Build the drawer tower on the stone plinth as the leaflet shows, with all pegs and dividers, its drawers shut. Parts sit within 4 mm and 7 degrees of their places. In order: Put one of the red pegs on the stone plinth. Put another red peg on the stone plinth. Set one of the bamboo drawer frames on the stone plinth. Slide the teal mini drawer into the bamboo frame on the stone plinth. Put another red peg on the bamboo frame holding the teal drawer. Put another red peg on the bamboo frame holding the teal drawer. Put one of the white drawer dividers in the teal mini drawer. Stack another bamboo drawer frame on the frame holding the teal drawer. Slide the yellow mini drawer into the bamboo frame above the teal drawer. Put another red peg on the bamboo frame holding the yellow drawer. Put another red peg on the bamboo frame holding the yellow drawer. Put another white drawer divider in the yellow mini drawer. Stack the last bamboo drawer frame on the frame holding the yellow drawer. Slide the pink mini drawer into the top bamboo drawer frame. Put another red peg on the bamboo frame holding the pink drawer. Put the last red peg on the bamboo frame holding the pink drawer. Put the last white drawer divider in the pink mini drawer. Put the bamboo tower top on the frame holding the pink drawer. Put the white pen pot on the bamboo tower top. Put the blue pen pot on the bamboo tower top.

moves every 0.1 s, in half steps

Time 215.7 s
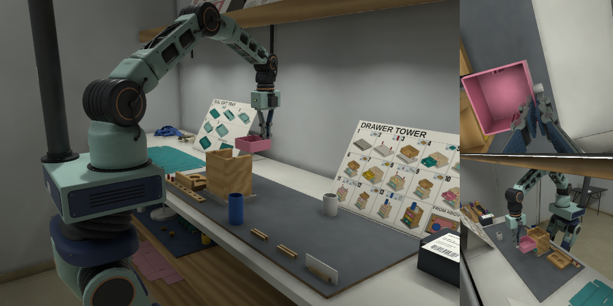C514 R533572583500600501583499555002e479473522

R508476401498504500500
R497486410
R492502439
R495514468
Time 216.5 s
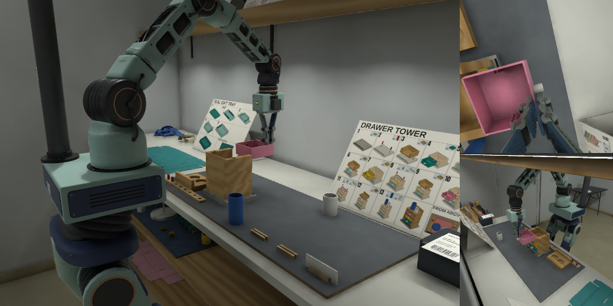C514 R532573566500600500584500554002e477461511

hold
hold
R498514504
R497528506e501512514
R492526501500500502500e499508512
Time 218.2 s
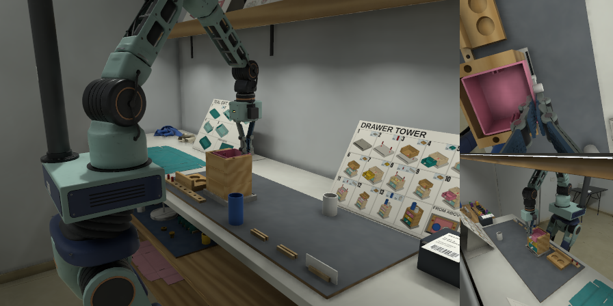C514 R512579554500600500584500554002e467451505

R483502490
R491502493
R498502498
hold
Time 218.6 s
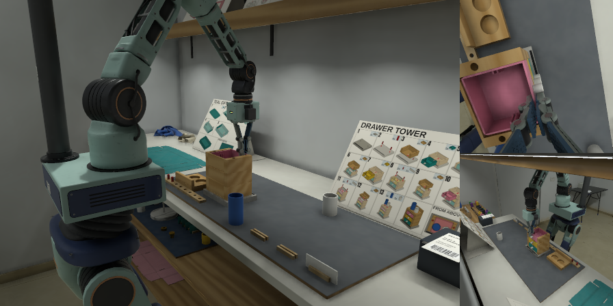C514 R510579553500600500584500554002e466450504

hold
R500500500500500500511
hold
hold
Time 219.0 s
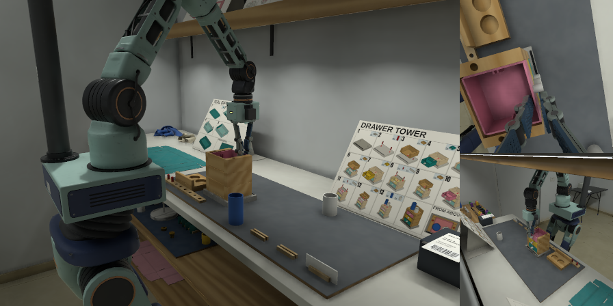C514 R510579553500600500584500554017e466450505

hold
hold
hold
R500480500
R498458500500502500507
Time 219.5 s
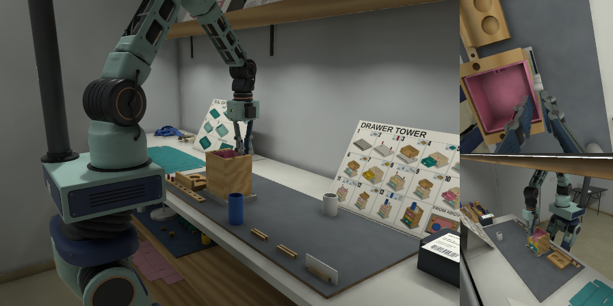C514 R510576553500600500584500554017e466449504

R490444503500508500500
R479444510500516500500
R456454527500534500500
R430472539500554500500
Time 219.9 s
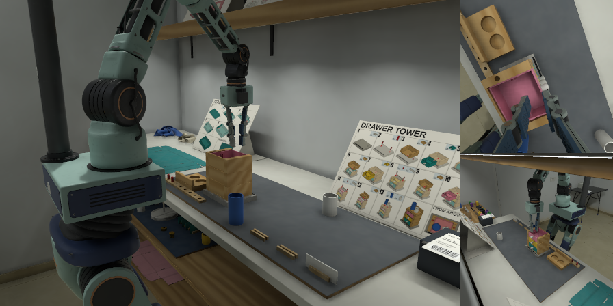C514 R503566557500600500593500536024e459445500

R416490547500564500500
R413500549500568500500
R412508547500570500500
R414510547502570502500
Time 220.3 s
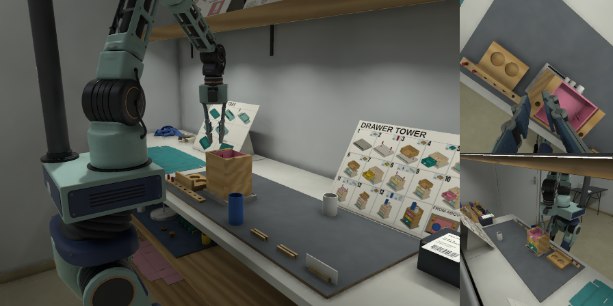C514 R483566567500600500599500485024e449444504

R413510549502570502500e451508527
R412508547500568500500e449510529
R410508547500568500500e453510527
R414512547502568500500e455514527
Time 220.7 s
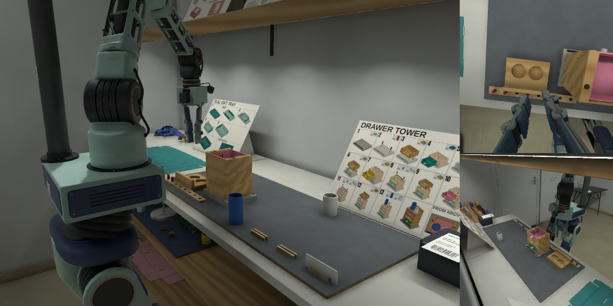C514 R466568576500600499582499443024e438446510

R416520547502568502500e453520531
R418532547502566502500
R430554539502556500500
R441574532502546500500
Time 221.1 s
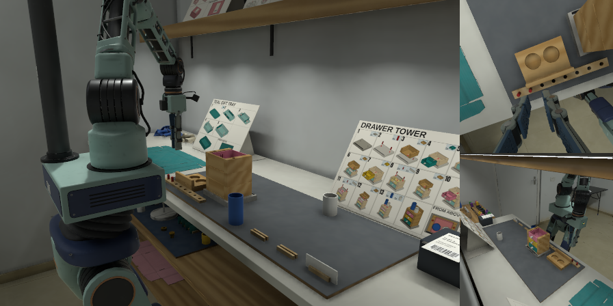C514 R447577586501600499542499409024e428452519

R460588522500532502500
R475592513502518502500
R492574505502508500500
R498548500
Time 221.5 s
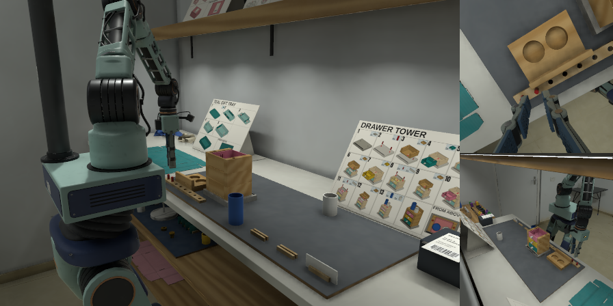C514 R443595589501600499530499405024e424462529

R500522500
hold
hold
R500500500
R500502500
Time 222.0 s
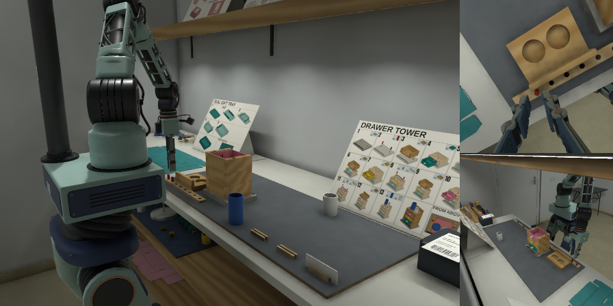C514 R443596589500600500530500405024e425463530

R500512500
R502524498
R502538500
R500544500
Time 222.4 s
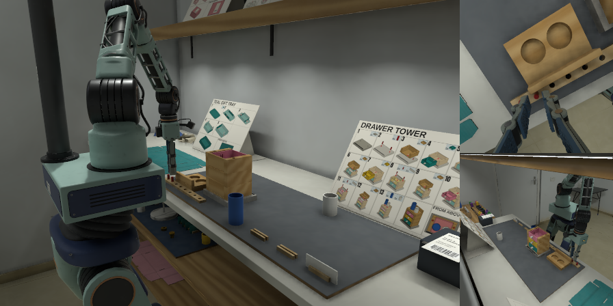C514 R443602589500600500530500405024e425466532

R500538500
R500526500
R500512500
hold
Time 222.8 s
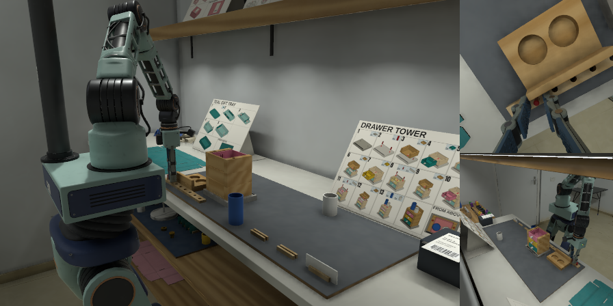C514 R443608589500600500530500405024e426470535

R500500500
hold
R500500500500500500489
hold
hold
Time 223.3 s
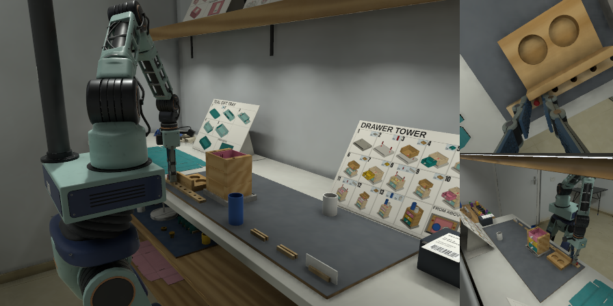C514 R443608589500600500530500405016e426470535

hold
R500500500500500500487
hold
hold
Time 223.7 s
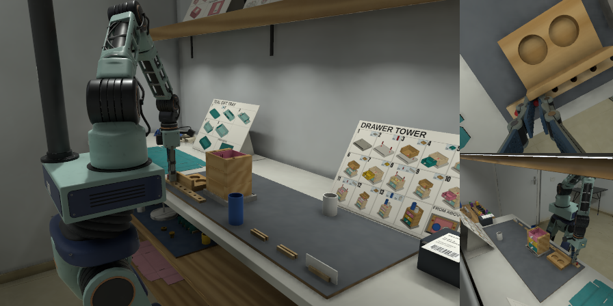C514 R443608589500600500530500405009e426470535

hold
hold
hold
R500482500
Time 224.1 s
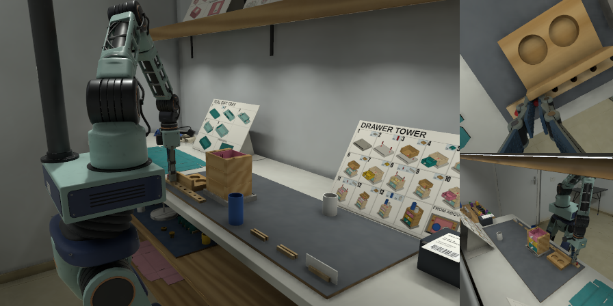C514 R443607589500600500530500405009e426470535

R502460498
R509434493
R521418486500496500500
R538412478500494500500
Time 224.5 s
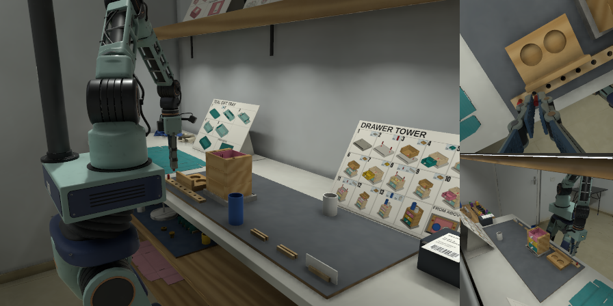C514 R446592587500600501532501405009e426461528

R553414466498492500500
R564424459498490500500
R570430457498488500500
R574436454498486500500
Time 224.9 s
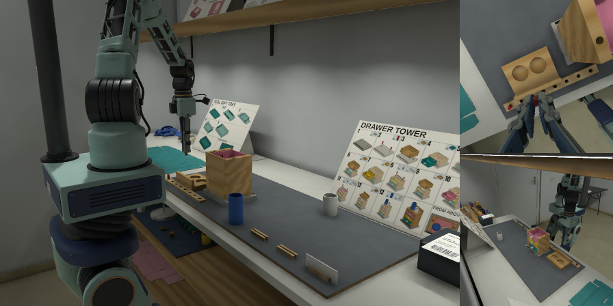C514 R460575578500600501540501408009e433450516

R575438452498486500500
R579442450498486500500
R579446452498488500500
R574454454498488498500e517484468
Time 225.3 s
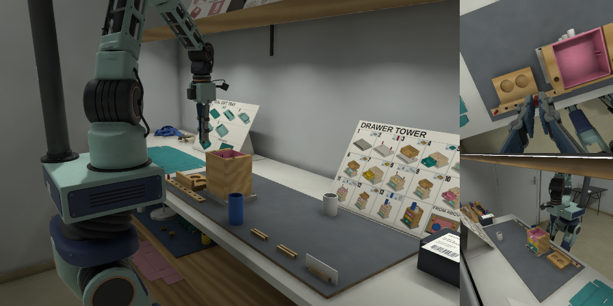C514 R478563567500600501549501413009e440444505

R564464459498488498500
R543484471
R525506485500496500500
R510516495
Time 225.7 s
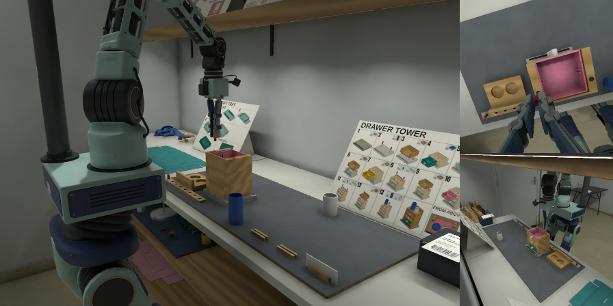C514 R486561562500600500554500416009e443442502

R502516500
hold
hold
R498500500
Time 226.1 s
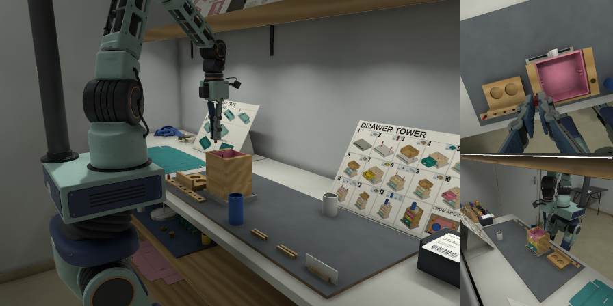C514 R486562562500600500554500416009e443443503

hold
hold
hold
R497512494
R493524491
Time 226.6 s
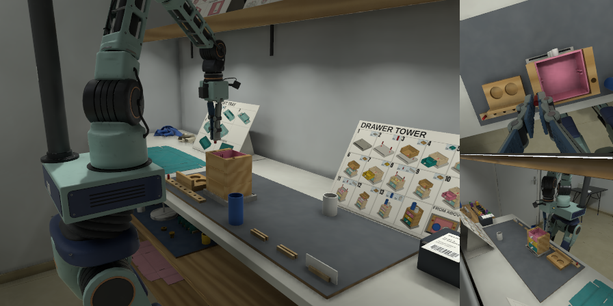C514 R486563562500600500554500416009e443443503

R495528492
R498528498
R500524500
R502518500
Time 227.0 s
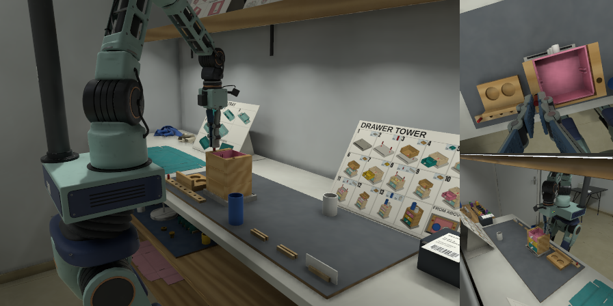C514 R485569561500600500554500416009e444444505

R502516500
R500518500
R498510500
hold
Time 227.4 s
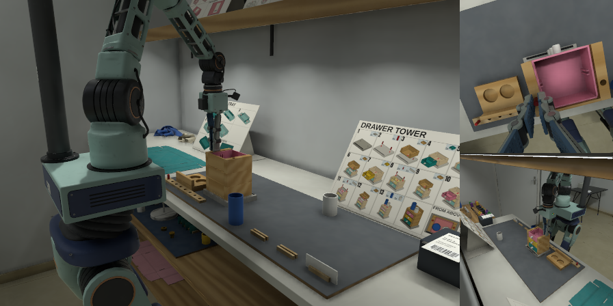C514 R485572561500600501554500416009e444445507

hold
R500502500498500500513
hold
hold
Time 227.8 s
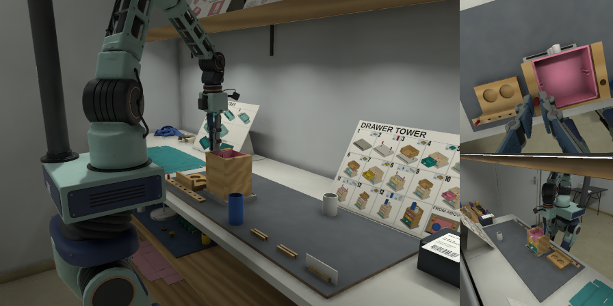C514 R485572561500600500554500416020e444445507

hold
hold
hold
R500484500
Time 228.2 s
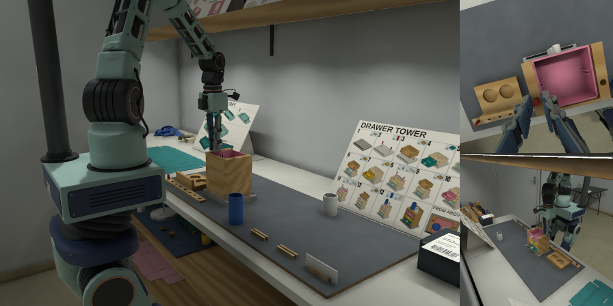C514 R485572561500600500554500416021e444445507

R498466500
R491454507500500500503
R480458516
R457482535
